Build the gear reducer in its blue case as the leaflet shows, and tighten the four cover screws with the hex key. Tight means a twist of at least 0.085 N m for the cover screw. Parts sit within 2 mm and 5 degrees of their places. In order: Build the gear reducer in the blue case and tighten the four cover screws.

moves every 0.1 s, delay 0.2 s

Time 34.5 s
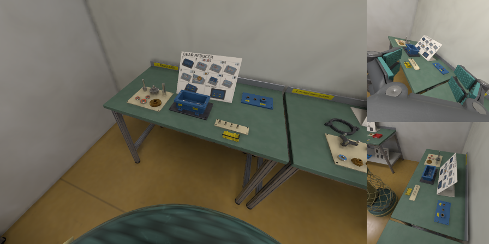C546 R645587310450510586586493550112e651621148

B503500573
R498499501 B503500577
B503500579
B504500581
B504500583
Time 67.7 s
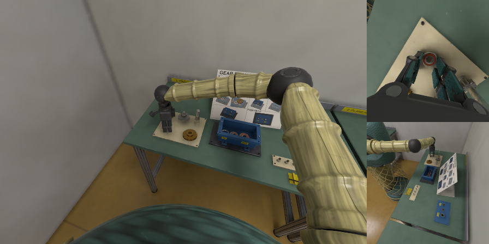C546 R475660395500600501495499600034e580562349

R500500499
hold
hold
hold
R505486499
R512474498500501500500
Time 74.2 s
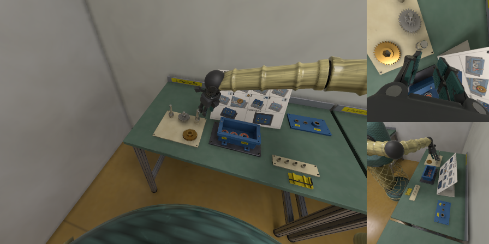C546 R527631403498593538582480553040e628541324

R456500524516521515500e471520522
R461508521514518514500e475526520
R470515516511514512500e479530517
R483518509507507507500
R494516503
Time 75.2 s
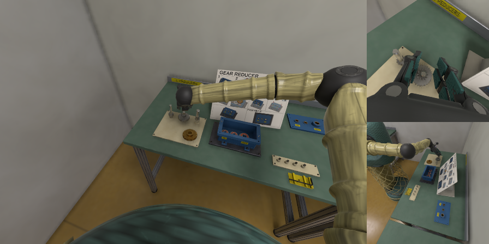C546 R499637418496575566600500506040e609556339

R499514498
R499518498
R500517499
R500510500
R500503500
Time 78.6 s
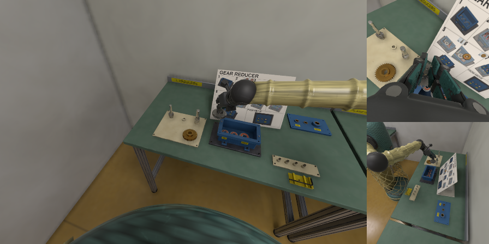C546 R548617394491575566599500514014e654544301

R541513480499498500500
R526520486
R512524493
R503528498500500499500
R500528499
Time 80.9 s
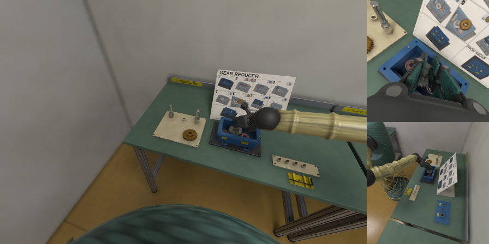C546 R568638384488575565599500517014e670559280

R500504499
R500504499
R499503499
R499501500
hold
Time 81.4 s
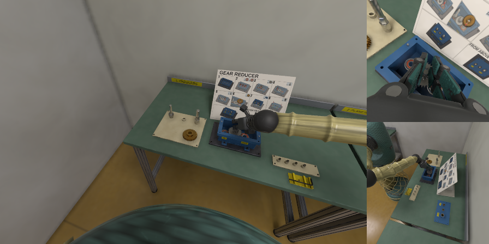C546 R568641384488575565599500517014e670561281

hold
R499498500
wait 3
R500500500500500500522
hold
hold
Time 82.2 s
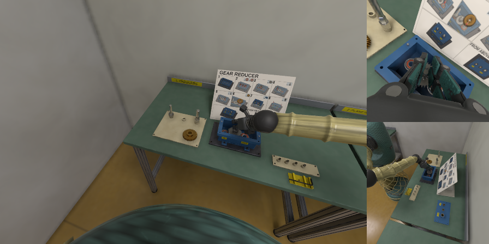C546 R568641384488575565599500517014e670561281

R499500499
R499495499
R499483500
R494474503
R480473508
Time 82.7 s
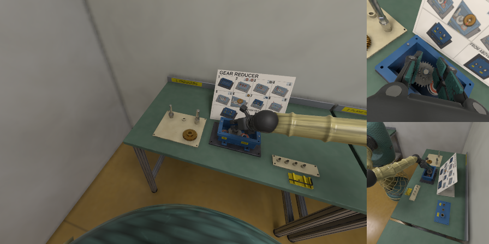C546 R568641384488575565599500517036e670560281

R467479515500499500500
R458489520
R454495521e469497545
R454498520501500500500
R454498520
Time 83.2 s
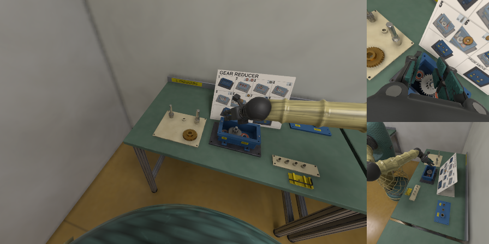C546 R556630389488575565598501518036e663552291

R453498520
R452499520
R453499521501499500500
R454498521e463503533
R454498520
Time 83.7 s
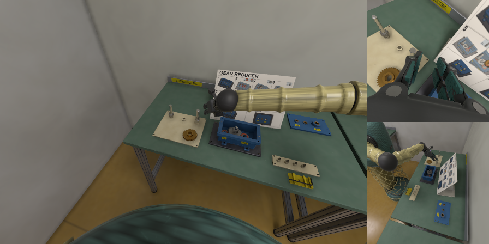C546 R531629400488575565598500518036e644551314

R454498520
R453498521501499500500
R453498521
R454498520
R454498520
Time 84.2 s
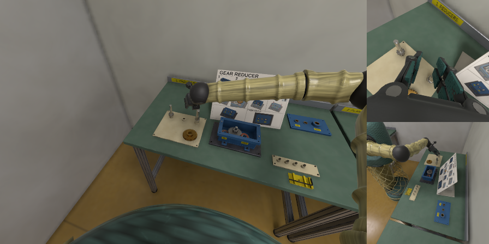C546 R506628412487574566598500519036e622552331

R454500520501499500500
R459503518e462510517
R473507512
R488509506
R497505502
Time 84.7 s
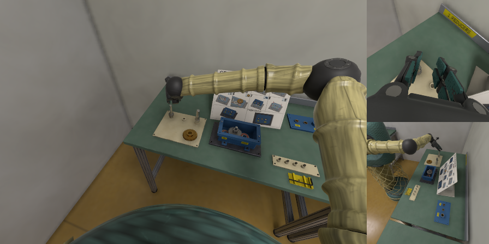C546 R482628422487574566598500520036e599554343

hold
hold
hold
hold
R501500500
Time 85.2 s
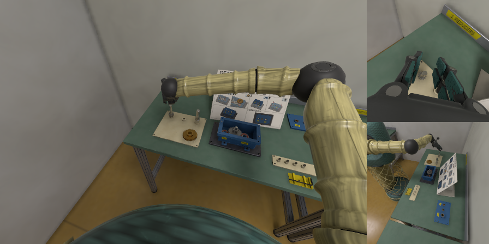C546 R478631424486574566598500520036e595556344

R501501500
hold
hold
hold
R500505499500500500504
R500512500
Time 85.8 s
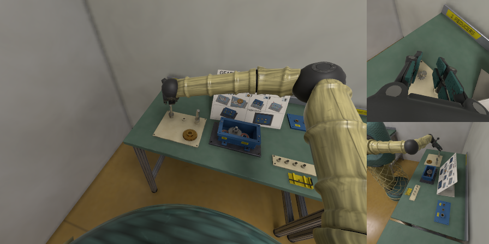C546 R478631424486574566598500520036e595556344

R500518500
R500520500
R500518500
R500515500
R500509500
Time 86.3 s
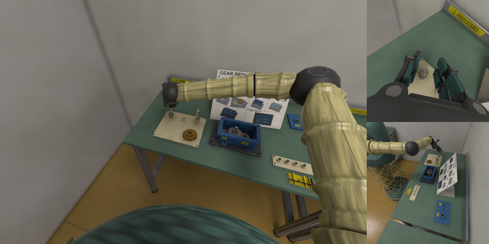C546 R478638424486574566598500520040e595560345

hold
hold
hold
hold
R500500500500500501460
hold
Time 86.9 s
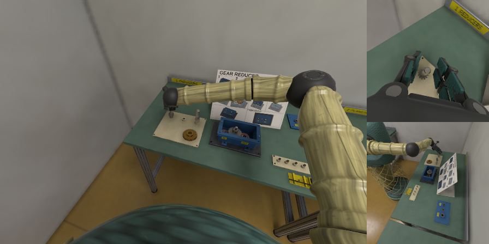C546 R478642424486574566598500520040e595563345

hold
hold
hold
hold
hold
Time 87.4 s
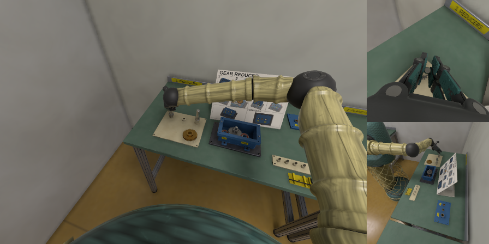C546 R479642424486574566598501520014e595563345

hold
R499499500
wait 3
R499495500
R499490500
R499481499
R500473499
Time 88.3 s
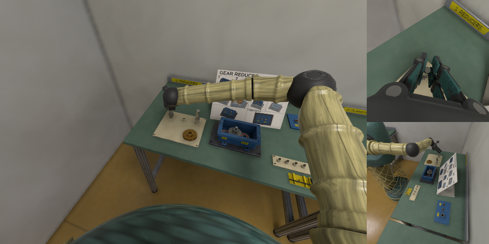C546 R478641424486574566598501520014e595563345

R500461499
R502451499
R509450495
R519457490
R533474484
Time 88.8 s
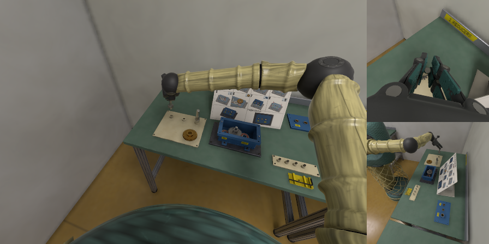C546 R479622424486574566598501520014e596552343

R544490480e544494479
R548499478e547500477
R549501477e546501475
R548501476
R548502476
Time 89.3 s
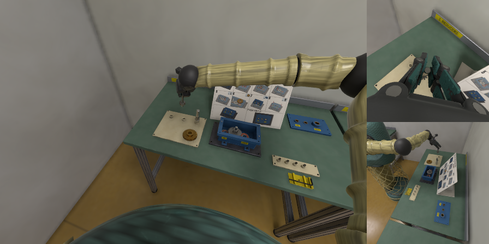C546 R499613414485573566598501520014e615544333

R549502477
R549502477
R548501476
R548502476e541505461
R549502476e541508458
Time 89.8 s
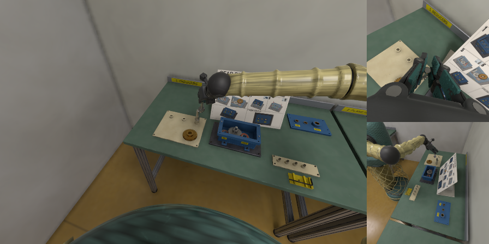C546 R525613402485573566598501520014e639544316

R548503477
R546507478
R541513480
R527520487
R514525493
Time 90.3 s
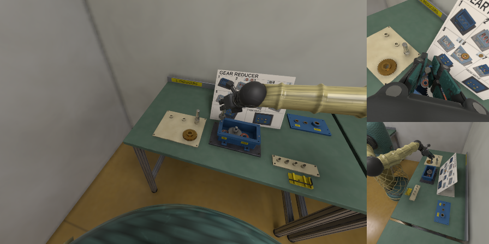C546 R550616390486573566598501520014e660548294

R505528498
R500527500
R499522500
R500517499e500513503
R500509499
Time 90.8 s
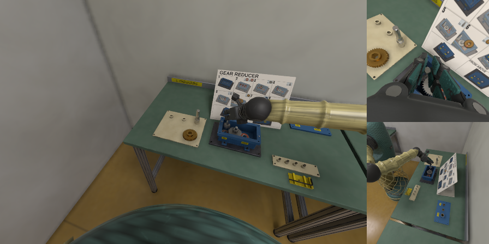C546 R556629387486574566598501520014e665555288

hold
hold
hold
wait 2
R500501500500499499500
R500503500
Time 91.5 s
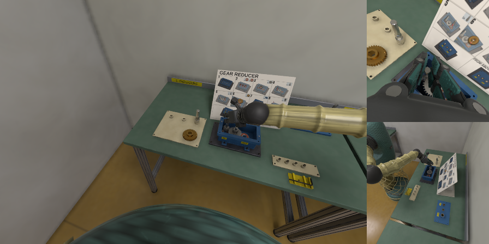C546 R556633387486574566598501520014e665559289

R499505500499499500500
R499505500
R500505500
R500505500
R500505500
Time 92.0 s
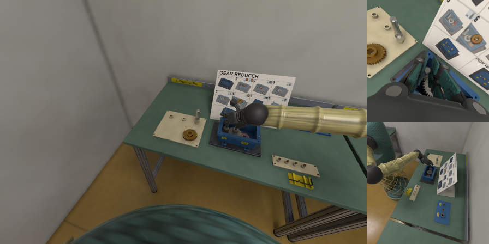C546 R556635387485574565598501522014e665559290

R499505499
R499505499
R499506499
R499505499
hold
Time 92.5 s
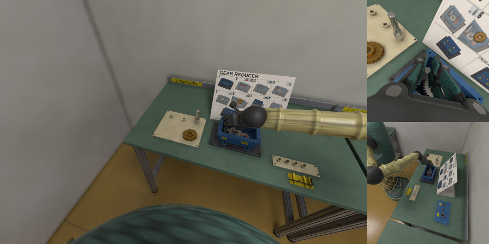C546 R556638387485574566598500522014e665561290

hold
R499499500500500500500
hold
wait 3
R500500500500500500522
hold
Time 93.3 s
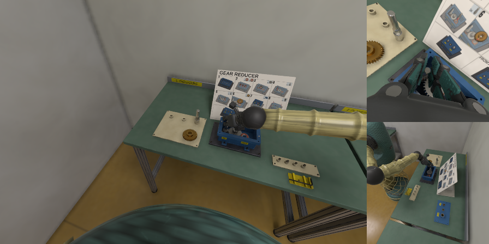C546 R556639387485574566598500522014e665561290

hold
hold
R499494500
R499483500
R498472501
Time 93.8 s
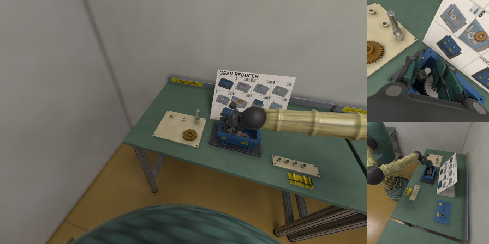C546 R556639387485574566598500522036e665561290

R494464503
R485467508499501500500
R473483517498504500500
R463497524498506500500
R460503527499506499500e463500547
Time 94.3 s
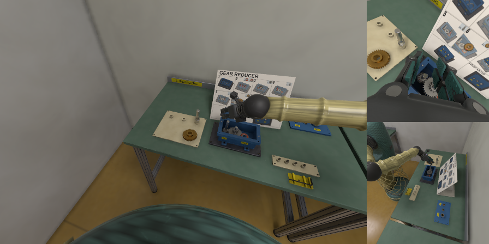C546 R553625389486574566598500521036e663553292

R460503525499506499500
R461504524499506500500
R461505524500506500500
R461507524500506500500
R467508521500506500500
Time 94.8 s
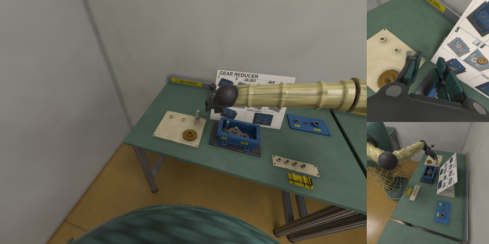C546 R533625402493576564599500510036e643551315

R479510513
R490509506
hold
hold
R500500500
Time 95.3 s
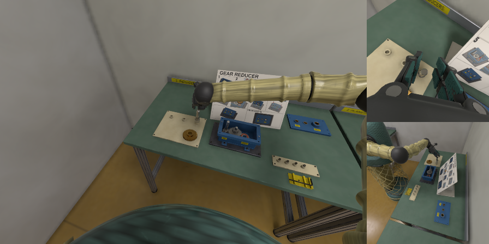C546 R519630411498577564600500503036e627553328

hold
R500503500500500500504
R500508500
R500515500
R500519500e499515503
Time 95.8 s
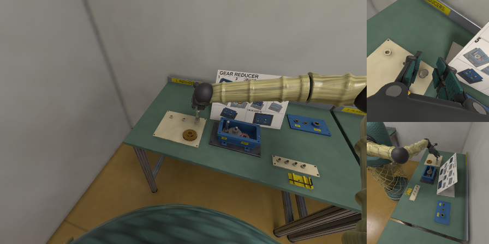C546 R519631411498576564600500503038e627554328

R500520500
R500518500
R500513499
R499506500
hold
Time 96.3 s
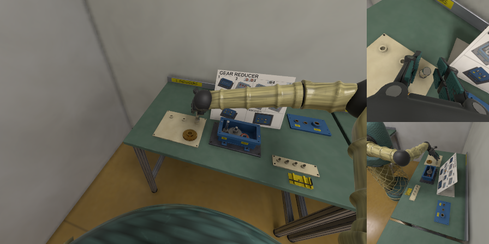C546 R519640411498577564600500503040e627560329

hold
hold
R500499499500500500460
hold
R500500500
hold
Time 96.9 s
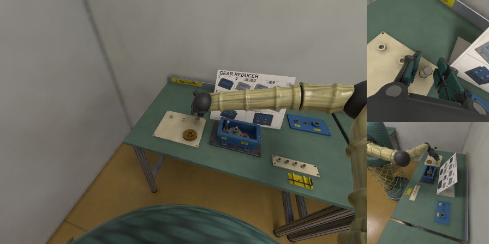C546 R519641411498576564600500503036e627561330

hold
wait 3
R500496500
R499490500
R499479500
R500470499
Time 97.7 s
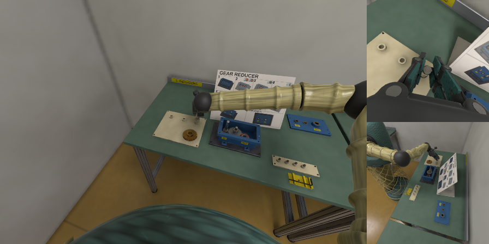C546 R519641411498576564600501503019e627560329

R502457498
R506450497
R519456490
R533467482500499500500e533485470
R545479477500498500500
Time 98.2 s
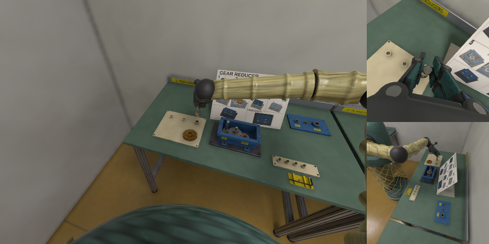C546 R520624410498576564600500503019e629549326

R549487475
R548491475500499500500
R548491475
R549491475499499500500e540503451
R550491474499498500500e537505449
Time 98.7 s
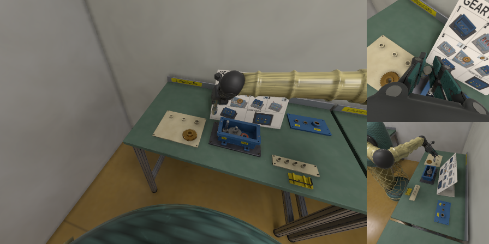C546 R542612399496576565600500505019e649544306

R550491475e536506446
R548492475500499500500
R545498476500499500500
R541506478
R528517486500499500500
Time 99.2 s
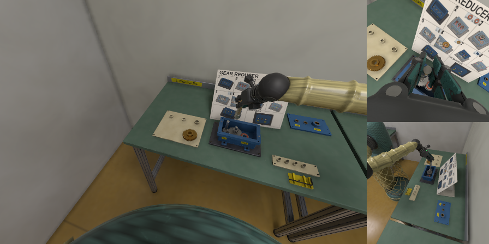C546 R569608386495576564600501507019e668547278

R514525493
R504529498
R499528499
R499529499e500515506
R500528499e500514505
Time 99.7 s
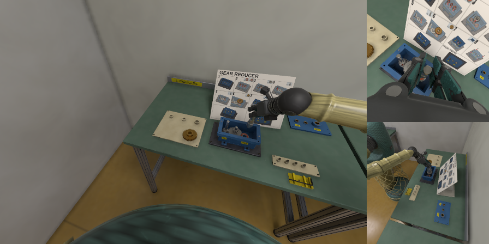C546 R582617380494576564600501509019e676553265

R500523500e499512505
R499517499
R499508499
hold
hold
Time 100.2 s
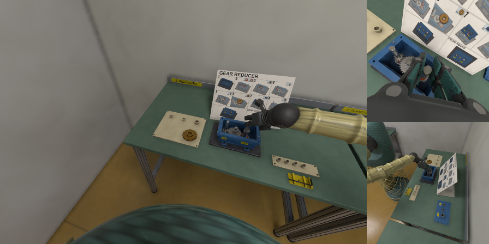C546 R581632380494576564600501509019e676561267

hold
R499498500500500499500
R499499500
R499502499
R500504499
R500505499
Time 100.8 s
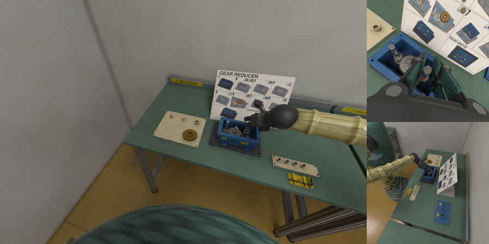C546 R581632380494576564600500509019e676561268

R499505500
R499505500
R499505499
R500505499
R500505499
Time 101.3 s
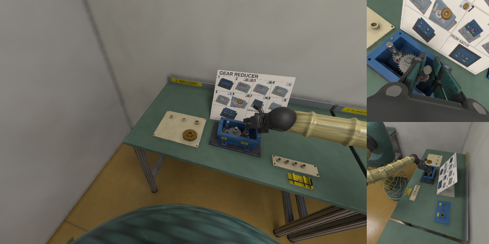C546 R581635380494577564600500509019e676562268

R500504500
R499502500
hold
hold
R500499500
